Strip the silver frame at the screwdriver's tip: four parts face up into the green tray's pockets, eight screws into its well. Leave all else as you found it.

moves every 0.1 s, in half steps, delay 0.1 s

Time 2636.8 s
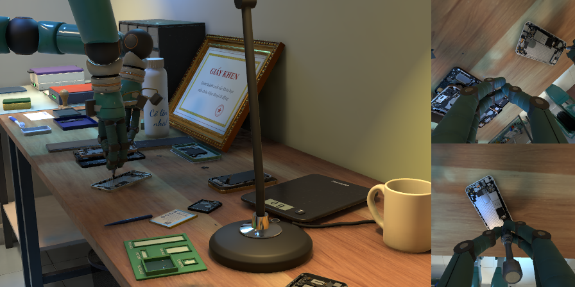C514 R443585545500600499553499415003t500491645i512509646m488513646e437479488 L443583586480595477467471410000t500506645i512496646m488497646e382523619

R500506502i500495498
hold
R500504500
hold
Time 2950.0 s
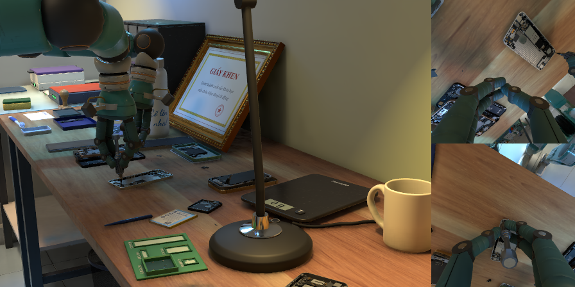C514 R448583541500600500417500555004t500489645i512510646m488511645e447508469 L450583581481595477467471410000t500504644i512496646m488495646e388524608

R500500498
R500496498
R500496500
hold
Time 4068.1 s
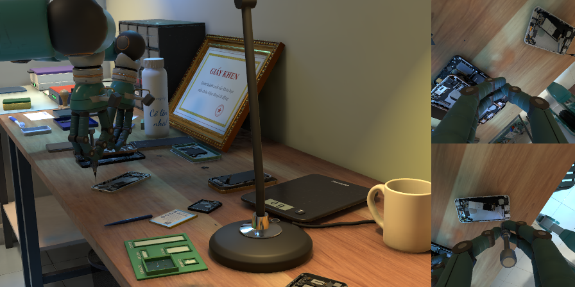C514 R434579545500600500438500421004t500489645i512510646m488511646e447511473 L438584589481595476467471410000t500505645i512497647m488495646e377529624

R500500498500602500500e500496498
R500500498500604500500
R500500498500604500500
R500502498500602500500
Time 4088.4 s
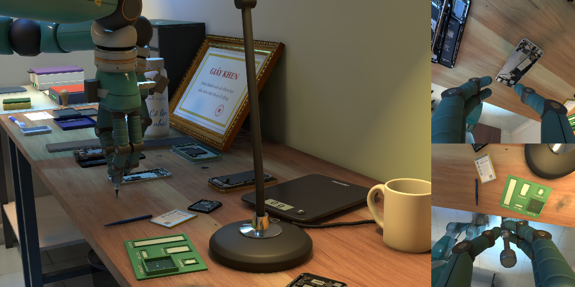C514 R459562466491599512559515420004t500489645i512510646m488511646e413493406 L449575567487597479584499445038t500528645i512473647m488473647e388523608

R472504576513502508500 L483482509485468507500
R470502576512502510500 L483482509485466507500
R470502576514502510500 L484480511485466507500
R472502574513502508500 L484482511485466505500
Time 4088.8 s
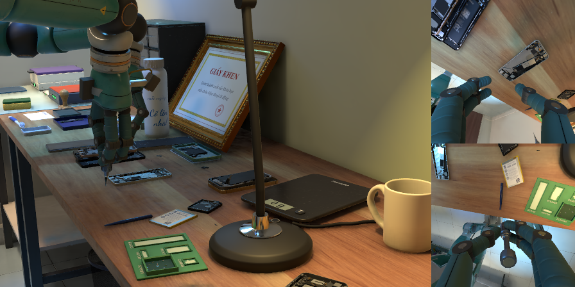C514 R451563485484596522556527422004t500489645i512510646m488511646e420497411 L445570569489593464596500471040t500529646i512472646m488473647e381525619

R472504574514502510500e529508526 L482482511484466503500
R472502574514502510500 L481482509484468503500
R472502576513502508500 L481482509484468503500
R472504574513502508500 L481482509484468501500
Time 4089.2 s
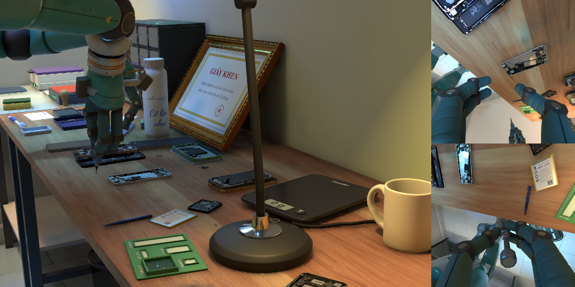C514 R445563501478592532552539424004t500489645i512510646m488511646e426499417 L441566570498588452600500495040t500529646i512472646m488473647e373528629

R472502574513502508500 L481482509484466499500
R472502574513502508500 L481482509484466499500
R470504574513502508500 L483482507484468499500
R472504574513502508500 L483484505485468496500
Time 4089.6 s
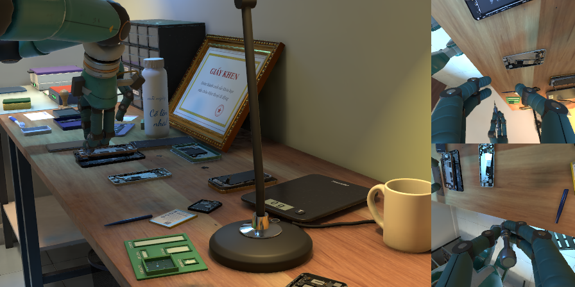C514 R439563515473588540549548427004t500489645i512510646m488511646e431502422 L438563572510582444598500517040t500529646i512472646m488473647e365530636

R472504574513502508500 L482484503485466496500
R470502576514502510500e527516540 L482482501485466494500
R470502576514502510500 L481480497485468494500
R472502574513502508500 L472470488489476494500
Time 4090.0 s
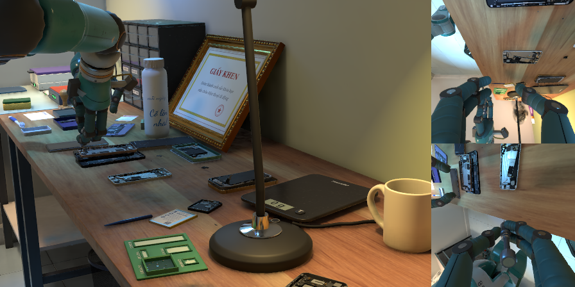C514 R432564533468581549544559432004t500489645i512510646m488511646e439508433 L434559572530574440590500544040t500529646i512472646m488473647e352532644

R473504569513502506500 L464458478493484497500
R477502558511502506500 L459450460496492499500
R483502545509502505500 L459450450
R490500526 L466460453
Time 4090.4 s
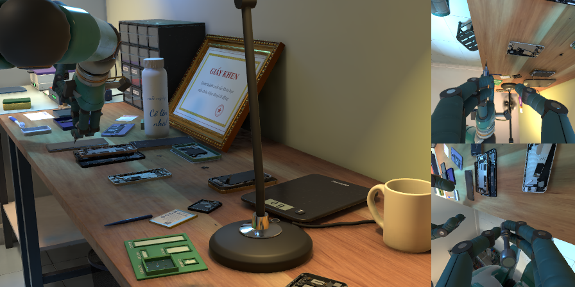C514 R426565547464574556540567437004t500489645i512510646m488511646e443512441 L427549566538571440585500553040t500529646i512472646m488472647e349527647

L474470464
R500500500 L485484480
L495494493
hold
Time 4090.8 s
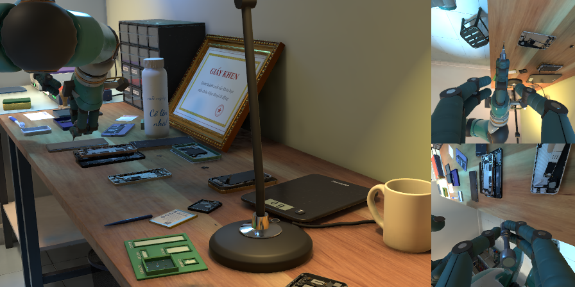C514 R425565550464574558539568438004t500489645i512510646m488511646e443513442 L422544560538571440585500553040t500529646i512472646m488472647e350525647

hold
L508514487
L516530475
L521536468
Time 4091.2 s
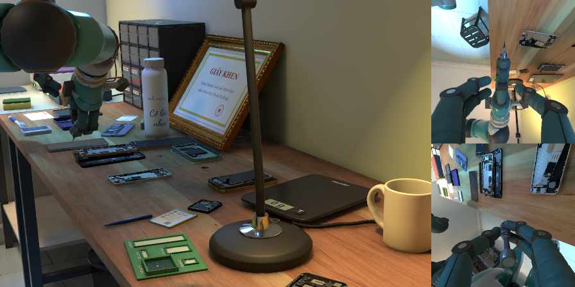C514 R425565549464574558539568438004t500489645i512510646m488511646e443513442 L423547557537571440585500553040t500529646i512472646m488473647e353527645

L519536468
L519536468
R500500500500500502500 L517536471
R500500500 L516530475
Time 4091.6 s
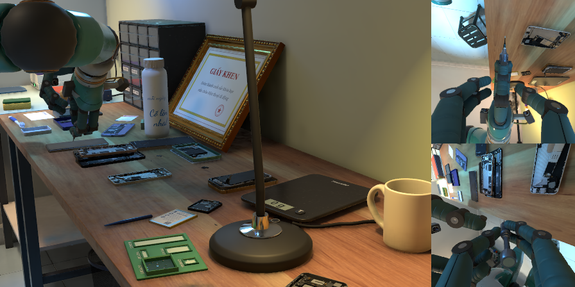C514 R425565549464573558539568438004t500489645i512510646m488511646e443513442 L428555550537571440585500553040t500529646i512472646m488472647e358532641

L513526480
L508514489
hold
hold
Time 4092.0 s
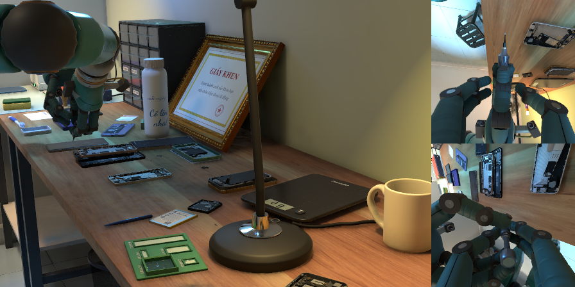C514 R425565549464573558539568438004t500489645i512510646m488511646e443513442 L430558548537571440585500553040t500529646i512472646m488472647e361534639

Lt500496500i500504500m500504500
Lt500495500i500505500m500505500
Lt500495500m500505500
Lt500495500i500504500m500505500
Lt500495500i500504500m500505500
Lt500495500i500504500m500505500
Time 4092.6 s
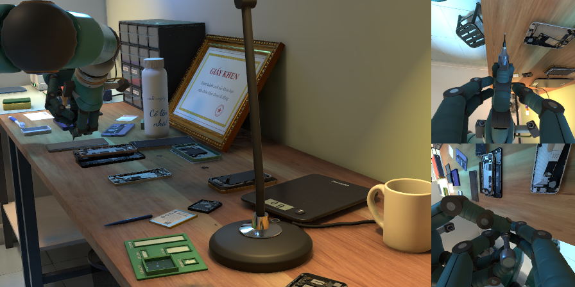C514 R425565549464573558539568438004t500489645i512510646m488511646e443513442 L430558548538571440585500553028t500523646i512477646m488478647e360534639

Lt500495500i500504500m500505500
Lt500495500i500504500m500505500
Lt500495500i500504500m500505500
Lt500495500i500504500m500505500
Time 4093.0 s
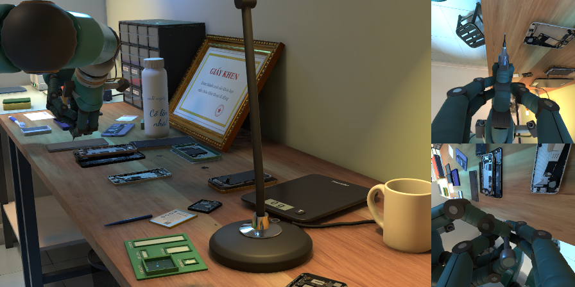C514 R425565549464573558539568438004t500489645i512510646m488511646e443513442 L430558548538571440585500553017t500517646i512482646m488484647e360534639

Lt500495500i500504500m500505500
Lt500495500i500504500m500506500
Lt500495500i500504500m500501499
Lt500495500i500505500m500500499
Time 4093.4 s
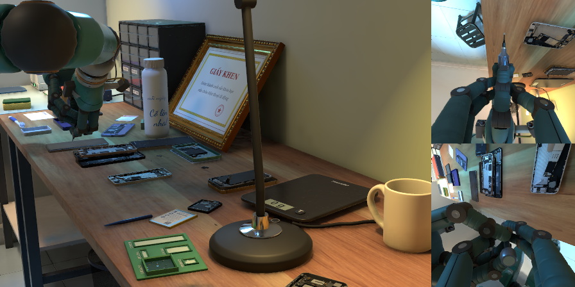C514 R425565549464573558539568438004t500489645i512510646m488511646e443513442 L430558548537571440585500553008t500512646i512486646m488488647e360534639

Lt500498499i500501500m500504499
Lt500494497i500505498m500509498
Lt500492496i500507497m500511497
Lt500492496i500507497m500509497
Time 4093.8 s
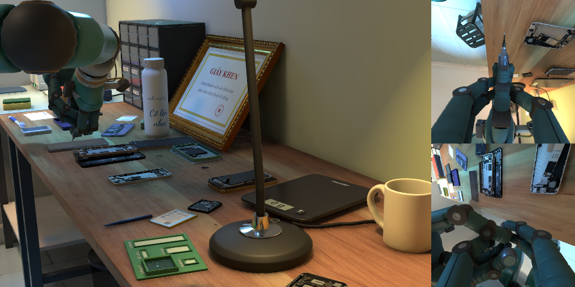C514 R425565549464573558539568438004t500490645i512510646m488511646e443513442 L430558548537571440585500553004t500509646i512487647m488490647e360534639

Lt500491496i500507497
hold
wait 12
Rt500510496i500492497m500490496
Rt500501500i500499500m500499500
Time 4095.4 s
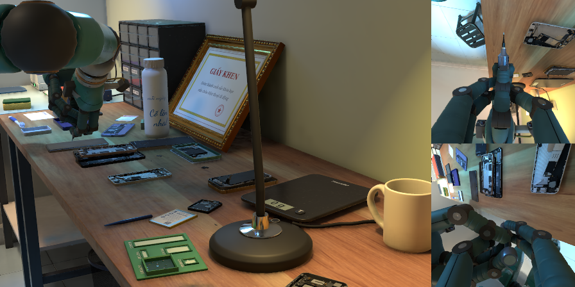C514 R425565549464573558539568438004t500490645i512510646m488511646e443513442 L430558548537571440585500553003t500509645i512488646m488490647e360534639

Rt500499500i500501500m500501500
Rt500497500i500503500m500502500
Rt500496499i500504499m500503499 L500500498
Rt500492500i500509500m500508500
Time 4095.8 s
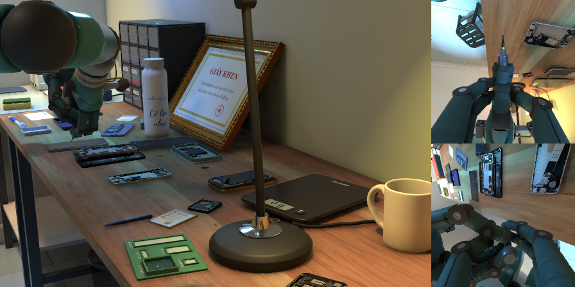C514 R425565549464573558539568438009t500487645i512512647m488514646e443513442 L430558548538571440585500553003t500509645i512487646m488491647e360534639

Rt500485500i500518499m500517500
Rt500487501i500518500m500516500
Ri500510500m500508500
Ri500502500
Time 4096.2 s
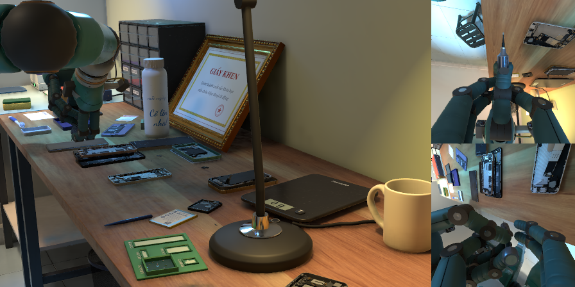C514 R425565549464573558539568438038t500473645i512528646m488528646e443513442 L430558548538571440585500553003t500509645i512488646m488491647e361534639

hold
Ri500498500
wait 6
R505490493
R515470477
R520454464
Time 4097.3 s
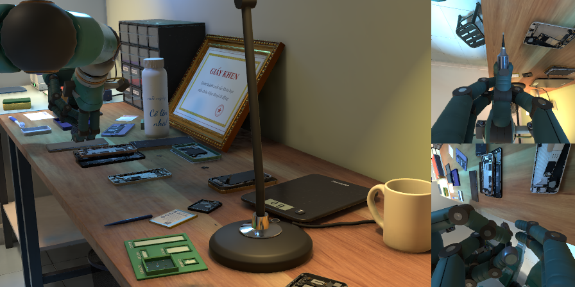C514 R426563548464573558539568438040t500471646i512528646m488529646e442512440 L430558548538571440585500553003t500509645i512488646m488491647e361534639

R523448458
R521454458500496500500t500509500i500493501m500493501
R516464459498490498500t500512500i500489501m500489501
R509478466495482497500t500512500i500488500m500488500
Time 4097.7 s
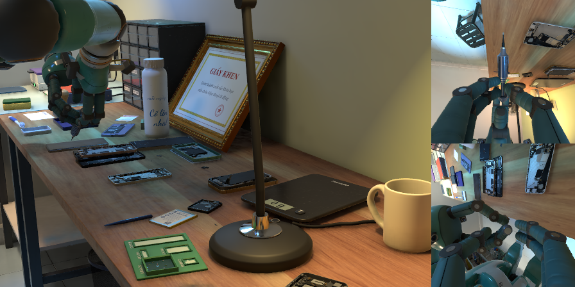C514 R431553540463574557540568438033t500475646i512525647m488526647e438507432 L429558548538571440585500553003t500509645i512488646m488491647e361534639

R504486477495472497500t500505500i500494500m500494500
R501494484493466495500t500501500e512498526
R500498486493464493500t500505498i500496499m500496499e513496528
R498500486493464493500t500501500i500497500m500497500
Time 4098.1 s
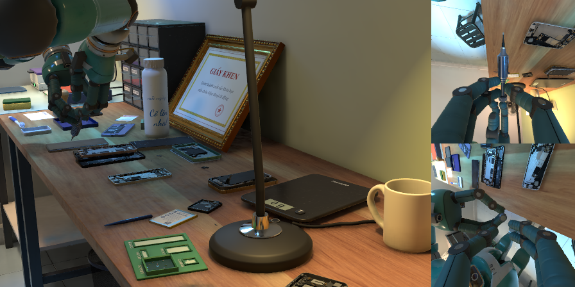C514 R432551534455577545555563446017t500483646i512517647m488518647e440506436 L430558548538571440585500553003t500509645i512488646m488491647e361534639

R497500484493464493500t500504499i500496499m500496499
R497502484495466493500t500499501i500501500m500500501
R497502484495466493500i500501500m500499500
R495502483494464491500i500501500
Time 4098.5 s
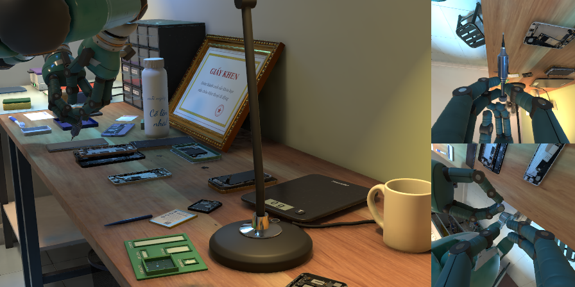C514 R431551531450581531569559458011t500486645i512514646m488514646e442507440 L430558548538571440585500553003t500509645i512488646m488491647e360534638

R495502483496464490500
R495502483496464490500 Li500508497m500507498
R495502483496464490500
R495502483498466490500
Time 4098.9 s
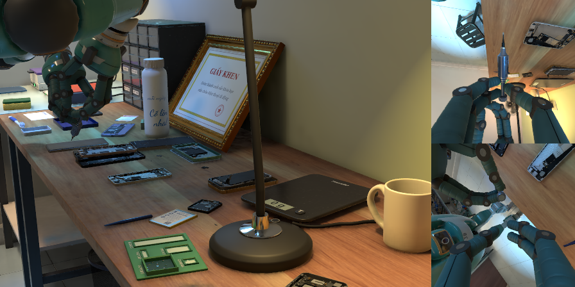C514 R430551526450585513583552479012t500485646i512514646m488514647e444507446 L430558548538571440585500553003t500509645i512488646m488490647e360534638

R495502483499466492500
R493502483499464492500
R495502483498464490500e502488510
R495502483500464490500e502490510
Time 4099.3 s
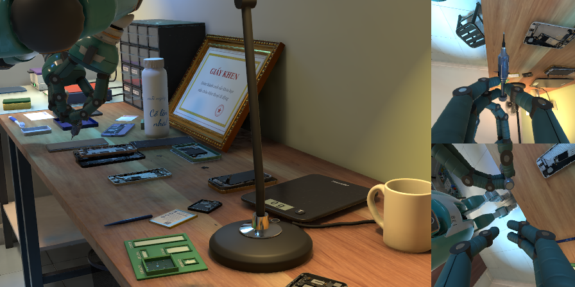C514 R429552522453588502588547498012t500485646i512514646m488514647e444507448 L430558548538571440585500553003t500509645i512488646m488491647e360534638

R495502483501466492500
R493504483501464492500
R493502483502464489500
R495502483503466491500
